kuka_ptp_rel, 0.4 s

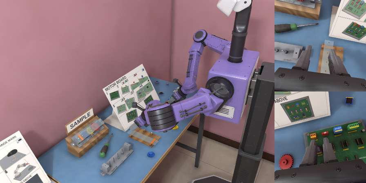R joints 102 30 40 129 3 85 107, 435 -147 73, 64 -9 -76, -15 -99 0, 19. L joints 113 68 37 132 13 58 72, 479 251 125, 64 -5 -77, -7 -100 0, 45. Torso joints 791. Base. Camera -113 1157 987, 46 -73 -51, -86 -51 -4

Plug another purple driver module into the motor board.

R: PTP_REL {A1 1.22, A2 6.59, A3 -0.19, A4 -0.35, A5 4.90, A6 4.55, A7 3.03}
R: GRIP(28.3)
L: PTP_REL {A1 0.01, A2 0.09, A3 -0.03, A4 -0.02, A5 0.01, A6 -0.09, A7 -0.04}
